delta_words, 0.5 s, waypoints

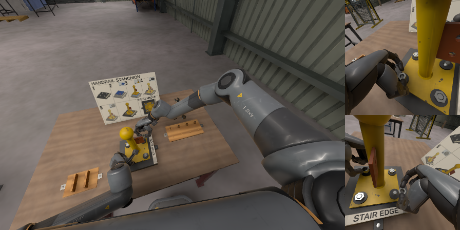R -173 606 344, -6 93 -37, -97 4 23, 6, tips 17 29 108, 25 58 109, 6 44 64, -13 42 56. L -239 626 212, 19 93 32, 92 -5 -39, 12, tips 18 -26 107, 26 -66 109, 6 -44 75, -13 -40 67. Base. Camera 1523, 0 77 64, 100 0 0

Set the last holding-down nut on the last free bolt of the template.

R left 4 down 13 near 17 tipaway 0 close 6t501507498i499492496m500500500r500500500 L up 1 close 1t500500500i500500501m500500500r500500499 B500500500
